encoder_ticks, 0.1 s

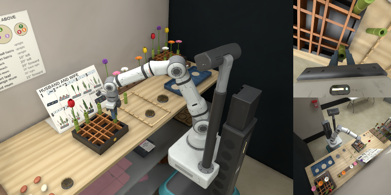R joints -38 20 94 0 66 8, 477 320 111, 0 0 -100, 50 -87 0, 23. Torso joints 296. Base. Camera -425 988 1034, 56 -59 -58, -74 -67 -2
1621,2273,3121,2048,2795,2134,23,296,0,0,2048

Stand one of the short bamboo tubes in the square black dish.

1622,2282,3141,2048,2765,2134,0,296,0,0,2048
